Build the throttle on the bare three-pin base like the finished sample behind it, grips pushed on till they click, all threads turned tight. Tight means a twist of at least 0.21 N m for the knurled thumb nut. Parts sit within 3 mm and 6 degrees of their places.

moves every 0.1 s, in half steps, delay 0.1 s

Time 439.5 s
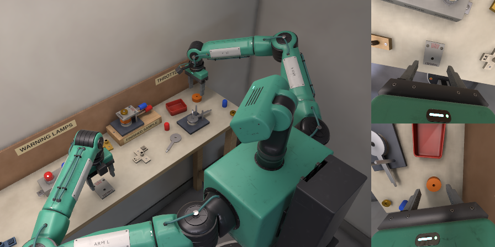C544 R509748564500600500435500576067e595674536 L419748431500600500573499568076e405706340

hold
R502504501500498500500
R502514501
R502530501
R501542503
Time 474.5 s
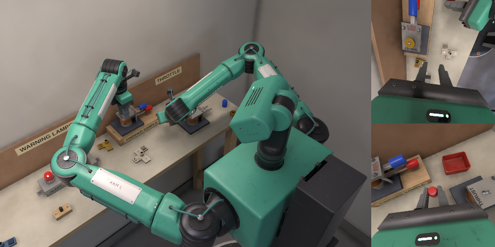C544 R474744516476577560593499538022e563682532 L435719489500600500563500422030e414687401

R550442508430558487500 L503500499
R576460524428560495500 L513500504
R597470537432558502500e612530536 L530502512
R610478548438552509500 L556506523
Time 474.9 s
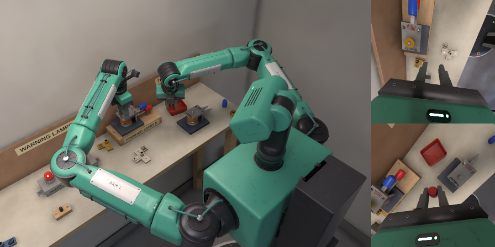C544 R483731518500598521600500498022e572682535 L435720489500600500563500422030e414687401

R611484552443548512500 L578510533
R605490552443550519500 L597516543e536504563
R599494550440556526500 L610518550e547498573
R590506547441560537500 L616520552
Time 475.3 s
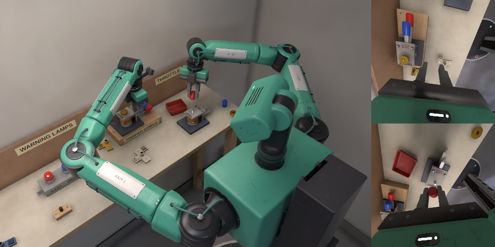C544 R506727529490597477592500460022e603691540 L451722496500600500563500422030e419688411

R580520546445560543500 L616518552
R566544543458546537500 L616518552
R556570536475530525500e594536460 L614522551e572506575
R537592523489514513500e553524474 L610526550e576508570
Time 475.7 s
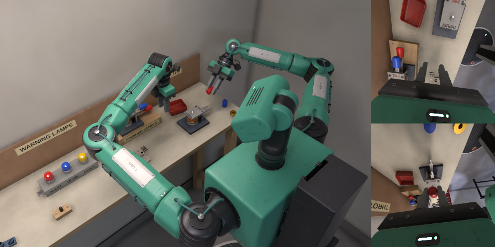C544 R524732539450574455568500426022e638704532 L476727508500600500563500422030e432689427

R521598511 L605528546e579512567
R509580503500500500500 L586534538e570516555
R504550501 L561536527e549518536
R501520498 L530528510
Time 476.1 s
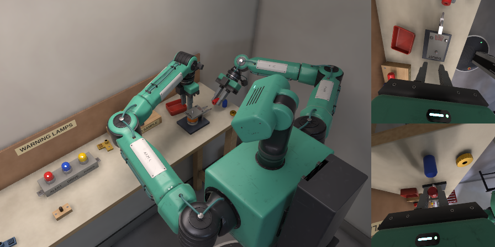C544 R530752543443568454563500422022e645709529 L498734519500600499563500422030e448690441

R499504496 L508516501
hold
hold
hold
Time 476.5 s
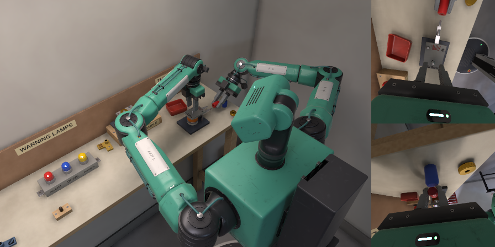C544 R530755543443568454563500422022e645710529 L502738521500600500563500422030e451693443

hold
L499498496
R497496495
R496496494
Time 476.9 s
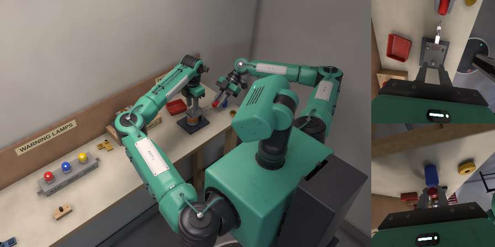C544 R530755543443568454563500422022e645710529 L502738521500600500563500422030e451693443

hold
hold
hold
L501504498
R501498496 L501512498
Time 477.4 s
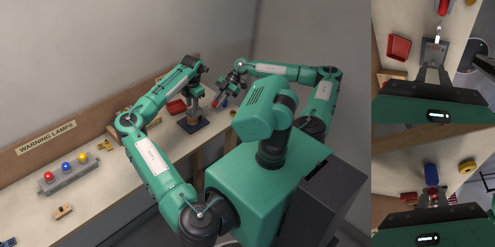C544 R530755543443568454563500422022e645710529 L502738521500600500563500422030e451693443

L501522498
L499526497
R501498498 L499526497
L499522496
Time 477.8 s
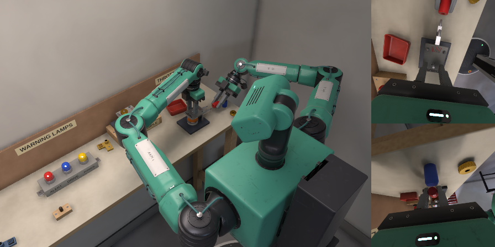C544 R530755543443568454563500422022e645710529 L502743521500600500563500422030e451695443

L501518496
L501514498
L501518498
L501520498
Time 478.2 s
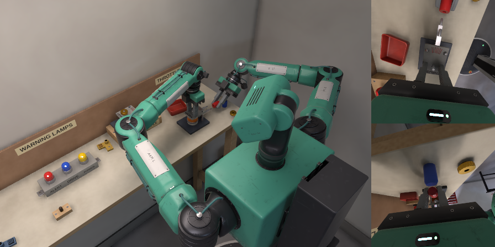C544 R530754543443568454563500422022e645710529 L502745521500600501563501422030e450697443

hold
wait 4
R500500500
hold
hold
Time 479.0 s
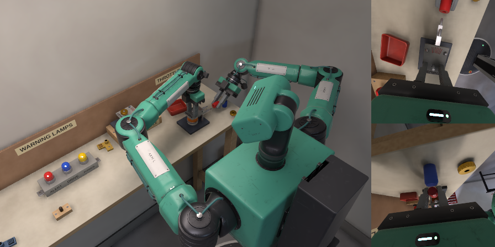C544 R530755543443568454563500422022e645710529 L502745521499600500563501422030e451697443

R498498499
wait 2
R498502499
R496506499
R495508496
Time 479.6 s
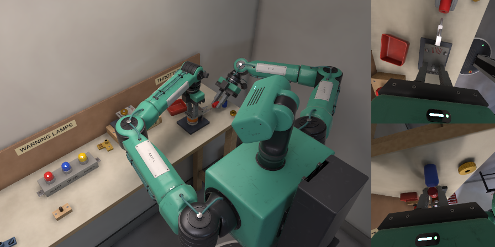C544 R530755543443568454563500422022e645710529 L502745521499600500563501422030e451697443

R493506496
R494502494
R494500494
R492498493
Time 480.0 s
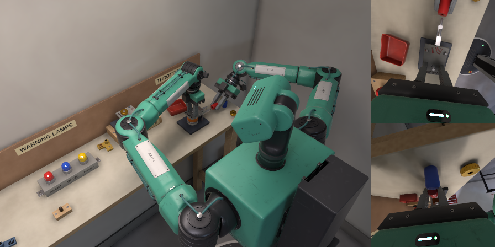C544 R529757542443568454563500422022e644711529 L502745521499600500563501422030e451697443

R492500493
R494502494
R496504494
R496506494
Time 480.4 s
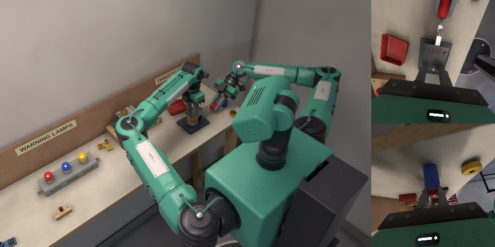C544 R528757541443569455563500422022e643711529 L502745521499600500563501422030e451697443

R494506494
R493502496
R492500493
R490498492
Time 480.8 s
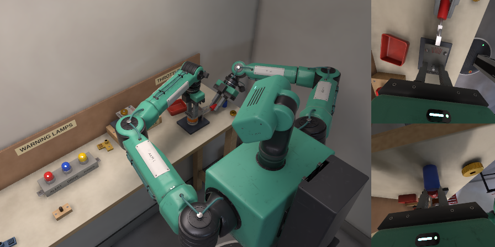C544 R527757541443568454563500422022e643711530 L502745521499600500563501423030e451697443

R492496493
R492496493
R492496493
R492498493
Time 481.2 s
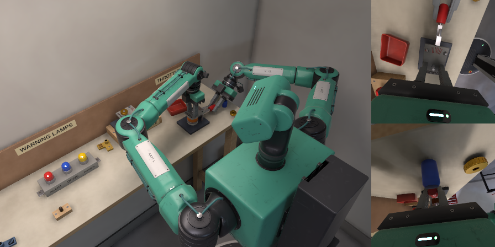C544 R525757539443569454563500422022e642711530 L502745521499600500563500422030e451697443

R492498493
R491498490
R489498490497500501500
R486498487 L501520498
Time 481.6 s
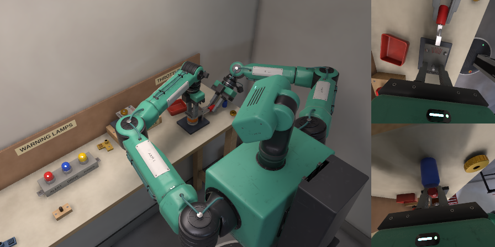C544 R525757539443569455562500422022e642711530 L502745521499600500563500422030e451697443

R484498486499500502500
R482498485
R480498483
R479498482
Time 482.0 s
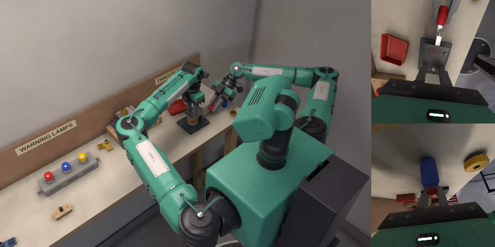C544 R525757539443569455562500422022e641711530 L502745521499600500563500422030e450697443

R497498497500500500500 L497500497500500500500
hold
R497498497499500502500
hold
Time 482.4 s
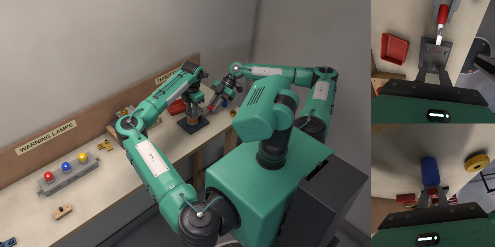C544 R525757539444569454563499422022e641711530 L501745521499600499563500422030e450697443

hold
hold
hold
R499498496499504504500
R502498494
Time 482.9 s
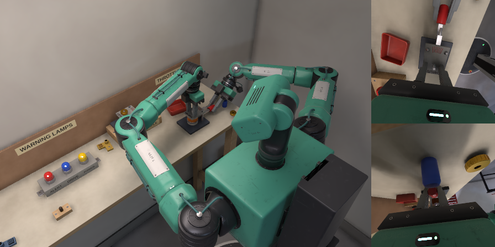C544 R525757539444569454563500422022e641711530 L501745521499600500563500422030e450697443

R503496497499504504500
R503496499
R502496501
R504496501
R504496501
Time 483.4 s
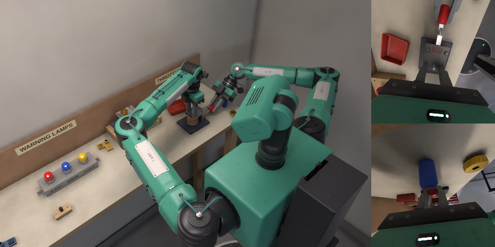C544 R525757539442568455561500421022e643711530 L501745521499600500563501422030e450697443

R505498504
hold
R507496504
R501498498 L501498498
hold
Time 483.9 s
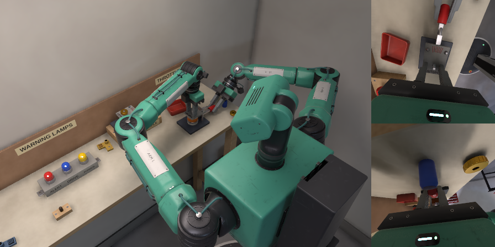C544 R525757539442568455561500421022e643712529 L501745521499600500563501422030e450697443

R501498498500500500500
hold
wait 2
R500496500
hold
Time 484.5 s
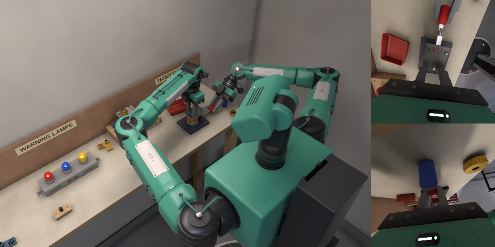C544 R525757539442567455561500421022e643712529 L502745521499600500563500422030e451697443

hold
R500498500500502500518
hold
hold
